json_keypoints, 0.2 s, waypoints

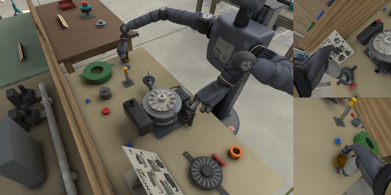R 550 -524 782, 0 0 -100, 65 76 0, 45, tips 15 18 124, 24 78 125, 6 78 125, -10 40 64, -21 39 57. L 520 300 1073, 0 0 -100, -100 3 0, 96, tips 15 12 123, 23 -106 124, 6 -106 125, -10 -40 66, -21 -39 60. Base. Camera 880 588 1639, -26 -59 -76, -89 45 -4
{"right": {"points": [550.5, -524.1, 901.8, 529.1, -548.8, 781.9, 571.7, -499.5, 781.8], "thumb": [15.5, 18.1, 124.1], "index": [23.6, 78.3, 125.2], "middle": [6.2, 78.4, 124.7], "ring": [-10.1, 40.2, 63.6], "little": [-21.2, 39.3, 57.1]}, "left": {"points": [520.1, 299.9, 1193.2, 462.5, 301.8, 1073.1, 578.5, 298.1, 1073.4], "thumb": [15.1, 12.3, 123.0], "index": [23.2, -105.6, 124.3], "middle": [5.9, -106.2, 125.3], "ring": [-10.2, -39.8, 66.2], "little": [-21.1, -39.1, 59.9]}, "base": [0.0, 0.0, 0.000]}

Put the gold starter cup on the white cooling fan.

{"right": {"points": [550.6, -524.0, 908.7, 534.0, -543.0, 788.7, 567.1, -505.3, 788.7], "thumb": [16.5, 36.8, 120.0], "index": [22.6, 66.3, 123.2], "middle": [6.2, 67.5, 122.7], "ring": [-10.1, 40.3, 61.6], "little": [-20.4, 39.8, 55.4]}, "left": {"points": [520.3, 299.7, 1193.1, 462.7, 301.6, 1072.9, 578.6, 297.8, 1073.2], "thumb": [15.1, 12.0, 123.1], "index": [22.6, -105.7, 124.2], "middle": [5.5, -106.2, 125.3], "ring": [-10.2, -39.9, 65.6], "little": [-20.7, -39.1, 59.7]}}
